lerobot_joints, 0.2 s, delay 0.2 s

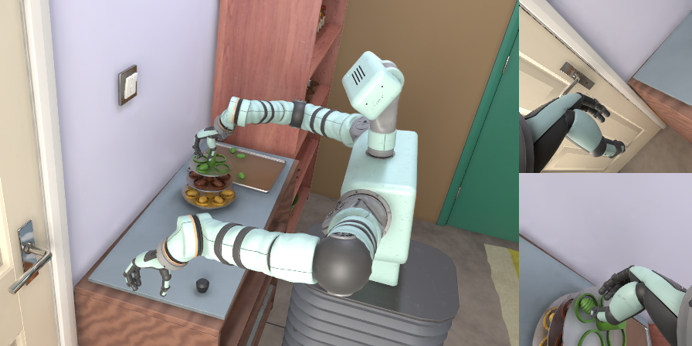R joints 70 53 -47 110 87 -119 114, 551 -172 183, -1 0 -100, 97 -23 -1, 22, tips 13 22 105, 18 57 105, 3 57 105. L joints 47 117 -49 122 98 -43 45, 440 421 197, 0 0 -100, -100 3 0, 45, tips 13 -10 105, 18 -68 106, 3 -68 106. Torso joints 223. Base. Camera 94 1142 948, 18 -85 -50, -95 -27 12
{"right_j1.pos": 70.1, "right_j2.pos": 52.7, "right_j3.pos": -46.7, "right_j4.pos": 110.0, "right_j5.pos": 86.7, "right_j6.pos": -119.1, "right_j7.pos": 113.8, "right_grip.pos": 28, "right_thumb_x.pos": 13.1, "right_thumb_y.pos": 21.9, "right_thumb_z.pos": 104.6, "right_index_x.pos": 17.9, "right_index_y.pos": 57.1, "right_index_z.pos": 105.1, "right_middle_x.pos": 3.3, "right_middle_y.pos": 56.8, "right_middle_z.pos": 105.5, "left_j1.pos": 46.9, "left_j2.pos": 117.1, "left_j3.pos": -48.8, "left_j4.pos": 121.6, "left_j5.pos": 97.9, "left_j6.pos": -43.2, "left_j7.pos": 45.2, "left_grip.pos": 56, "left_thumb_x.pos": 12.7, "left_thumb_y.pos": -10.4, "left_thumb_z.pos": 104.8, "left_index_x.pos": 18.2, "left_index_y.pos": -68.4, "left_index_z.pos": 105.7, "left_middle_x.pos": 3.4, "left_middle_y.pos": -68.2, "left_middle_z.pos": 105.6, "t1.pos": 222.7, "forward.pos": 0.0, "left.pos": 0.0, "turn_left.pos": 0.0}

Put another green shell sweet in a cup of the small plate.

{"right_j1.pos": 71.9, "right_j2.pos": 50.7, "right_j3.pos": -46.7, "right_j4.pos": 99.8, "right_j5.pos": 84.1, "right_j6.pos": -117.6, "right_j7.pos": 111.8, "right_grip.pos": 45, "right_thumb_x.pos": 13.1, "right_thumb_y.pos": 14.9, "right_thumb_z.pos": 104.6, "right_index_x.pos": 17.9, "right_index_y.pos": 63.1, "right_index_z.pos": 105.1, "right_middle_x.pos": 3.3, "right_middle_y.pos": 63.8, "right_middle_z.pos": 105.5, "left_j1.pos": 46.9, "left_j2.pos": 117.1, "left_j3.pos": -48.8, "left_j4.pos": 121.6, "left_j5.pos": 97.9, "left_j6.pos": -43.3, "left_j7.pos": 45.2, "left_grip.pos": 57, "left_thumb_x.pos": 12.8, "left_thumb_y.pos": -10.5, "left_thumb_z.pos": 104.8, "left_index_x.pos": 18.2, "left_index_y.pos": -68.6, "left_index_z.pos": 105.8, "left_middle_x.pos": 3.5, "left_middle_y.pos": -68.3, "left_middle_z.pos": 105.5, "t1.pos": 222.7, "forward.pos": 0.0, "left.pos": -0.1, "turn_left.pos": 0.0}
